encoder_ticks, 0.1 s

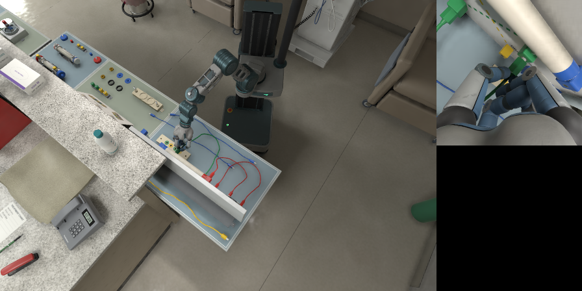R joints 17 26 26 99 -11 26 84, 643 -360 951, 46 -20 -87, -48 -88 -5, 3, tips 0 -10 158, -17 0 125, 0 11 158, 23 0 95. Torso joints 579. Base. Camera 1177 -28 2247, -40 -9 -91, -15 99 -3
2237,2343,2343,3174,1926,2347,3002,3,0,-10,158,-17,0,125,0,11,158,23,0,95,579,0,0,2048

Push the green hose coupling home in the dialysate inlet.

2240,2335,2358,3145,1927,2352,3008,0,0,1,151,-20,0,121,0,-2,151,23,0,99,579,0,0,2048
